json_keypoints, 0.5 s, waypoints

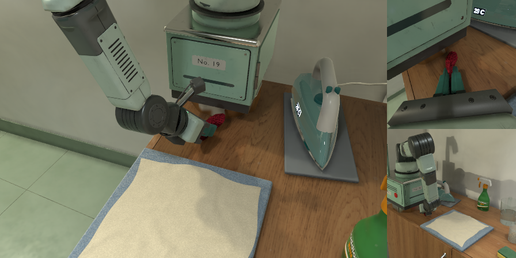R 12 -174 827, 33 71 -63, 91 -42 0, 9. Camera 201 -762 1352, -27 71 -65, 94 35 -1
{"arm": {"points": [-27.9, -259.0, 902.6, -1.2, -168.3, 827.3, 24.6, -180.4, 827.4]}}

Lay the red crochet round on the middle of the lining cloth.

{"arm": {"points": [-47.0, -307.3, 956.0, 5.1, -228.8, 880.7, 23.6, -244.8, 880.8]}}
